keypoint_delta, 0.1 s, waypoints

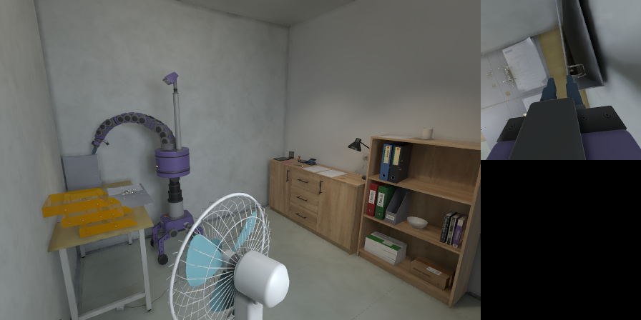R -1464 444 2314, -38 91 -17, -41 0 91, 23. Base. Camera 671, 0 22 98, 100 0 0

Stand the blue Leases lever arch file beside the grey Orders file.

R524488476522504467489503537 B500500500
